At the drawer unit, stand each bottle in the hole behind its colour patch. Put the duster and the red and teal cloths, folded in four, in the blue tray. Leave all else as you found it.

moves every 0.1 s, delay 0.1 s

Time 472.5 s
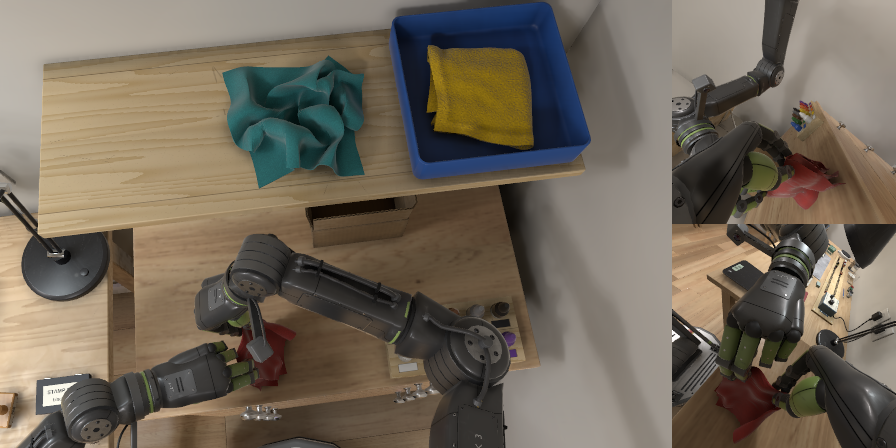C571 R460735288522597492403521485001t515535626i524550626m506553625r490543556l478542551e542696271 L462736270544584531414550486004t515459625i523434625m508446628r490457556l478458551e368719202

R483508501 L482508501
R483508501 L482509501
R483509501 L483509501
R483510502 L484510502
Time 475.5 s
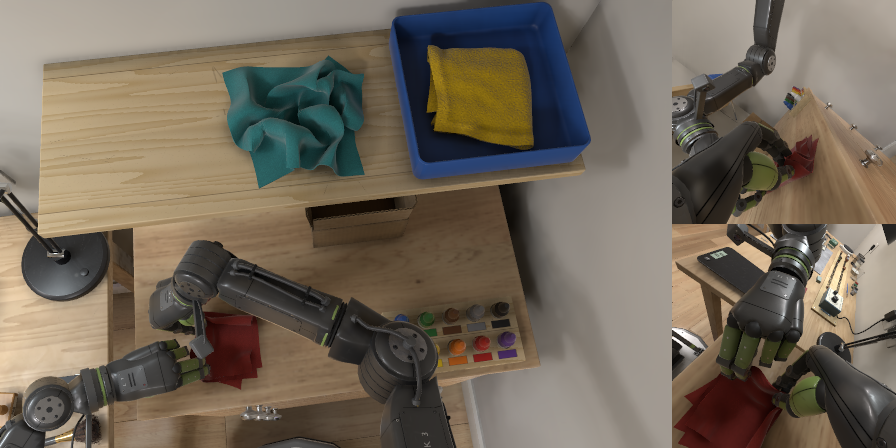C571 R439751291522597492403521485001t515535626i524550626m506553625r490543556l478542551e520700270 L441752272544584531414550487004t515459625i523434625m508446628r490457556l478458551e365720191

R497499499t500487499i500519501m500515500l501498505 L497499499t500518500i501494500m499485499r500504507l501502507
R497498499t500485499i501520500m500516500r500499507 L497498499t500519500m499485498r500502507
R497497498i500514498l500500502 L497497499t500511500m499490499
R497495498t500496500i500507498r500499503 L497496499r500500502l500500502
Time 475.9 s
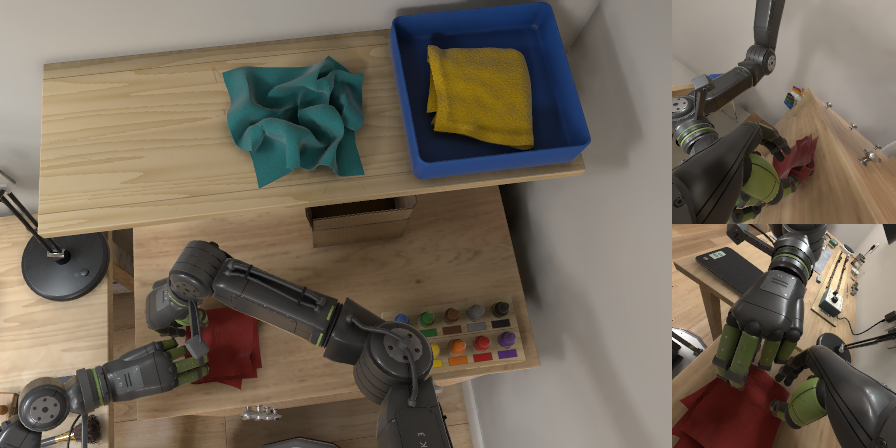C571 R438751291522597492403521485031t515523624i524568627m506570625r490541564l479539556e519700270 L440752272544584530414550487032t515477624i524429625m506431625r490460564l479460558e364720191

R498494499i500502499m500501500r500500502l500500502 L497494498r500500502
R498493499 L498493498
R499494498l500500502 L498494499
R499495498 L499495500l500501501
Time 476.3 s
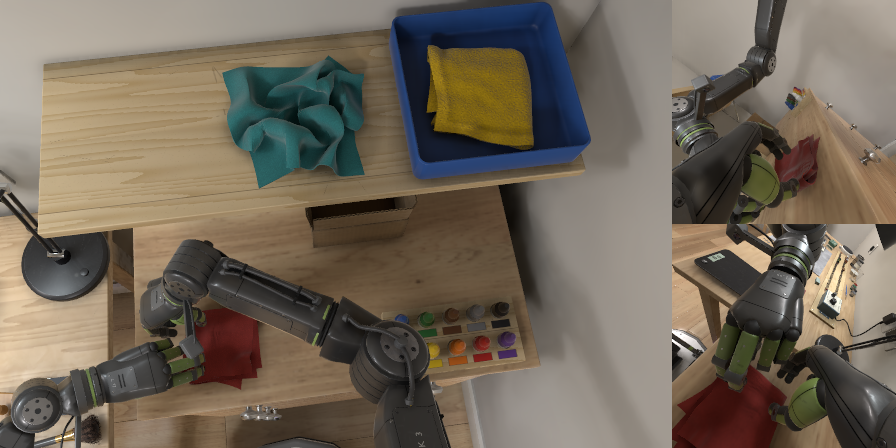C571 R436749290522597493403521485036t515521625i524572625m506573625r490540566l478539558e517699270 L438750272544584530414550487036t515479624i524428625m506428625r490460566l479460559e363719190

R500496499 L500495499
R500496499 L500496499
Rl501500500
hold
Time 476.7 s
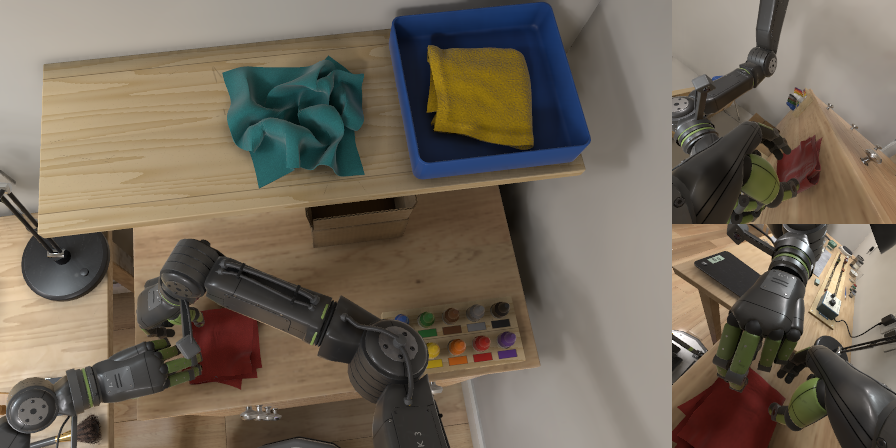C571 R436748290522597492403521485036t515521625i524572625m506573625r490540566l478539559e517699270 L437748272544584531414550487036t515479624i524428625m506428625r490460566l478461560e362718190

hold
R503499499t500492500i500509500m500508500 L500498498499499501500t500505500i500495500m500495500
R506498499 L499496497498498502500
R510498499i500506500 L497493495496497503500e492488501
R514498499 L496492494494496504500e489485502
